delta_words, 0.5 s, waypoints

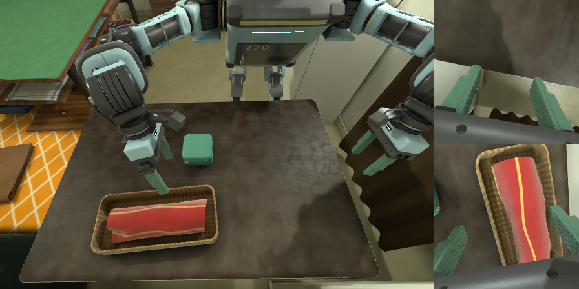R -132 437 216, 22 94 -27, 8 -30 -95, 100. L 358 464 254, -21 97 -16, 4 17 99, 60. Base. Camera 604, -2 84 55, 100 2 0

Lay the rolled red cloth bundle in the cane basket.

done
